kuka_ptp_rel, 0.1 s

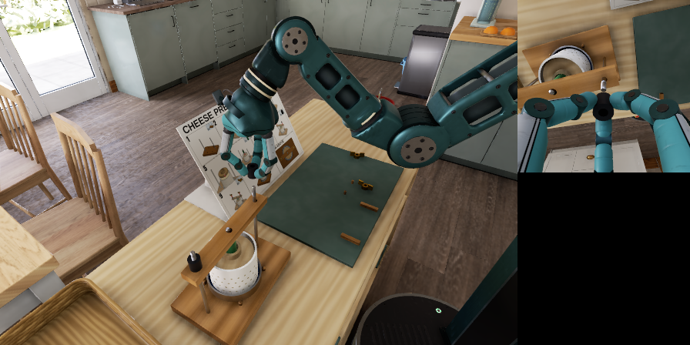R joints 7 38 96 16 -95 163, 597 -31 272, 1 1 -100, -95 -30 -1, 16, tips 0 -17 151, 14 8 152, -14 8 152. Torso joints 743. Base. Camera 542 436 626, 7 -79 -61, -100 -7 -3

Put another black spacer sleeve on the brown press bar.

PTP_REL {A1 -0.02, A2 -0.50, A3 -0.39, A4 -0.03, A5 0.86, A6 -0.23}
GRIP(1.5)
